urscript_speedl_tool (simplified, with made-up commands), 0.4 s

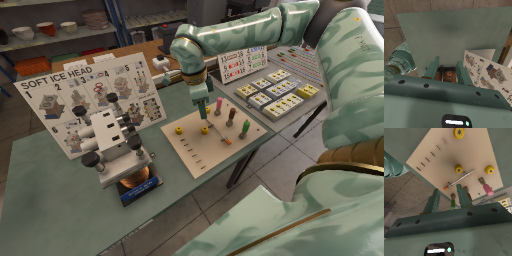R 36 347 371, 21 98 -2, -12 5 99, 41. L -478 247 154, 1 100 0, -30 1 95, 41. Base. Camera 518, 0 76 65, 100 0 0

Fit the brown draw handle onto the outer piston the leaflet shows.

right: speedl(in_tool([-0.183, 0.109, 0.087, 0.08, -0.21, 0.44]), a=5)
right: rq_move(161)
left: speedl(in_tool([0.000, 0.000, 0.000, 0.00, 0.00, 0.00]), a=5)
left: rq_move(161)
set_base([0.000, 0.000, 0.000])
